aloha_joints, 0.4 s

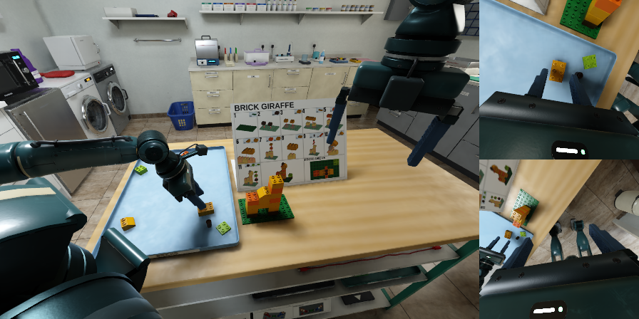R joints 122 10 -95 76 120 -97 67, 444 6 316, 0 0 -100, 0 -100 0, 110. L joints 102 97 -113 129 86 -60 -10, 353 344 68, 29 -25 -92, -66 -75 0, 44. Torso joints 379. Base. Camera 103 47 482, 68 43 -59, 54 -84 0
[1.775, 1.696, -1.965, 2.248, 1.497, -1.051, -0.175, 0.40, 2.123, 0.166, -1.663, 1.333, 2.101, -1.701, 1.176, 1.00, 0.379, 0.000, 0.000, 0.000]

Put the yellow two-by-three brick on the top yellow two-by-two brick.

[1.726, 1.670, -2.004, 2.220, 1.457, -0.973, -0.185, 0.40, 2.123, 0.166, -1.663, 1.333, 2.101, -1.701, 1.176, 1.00, 0.379, 0.000, 0.000, 0.000]
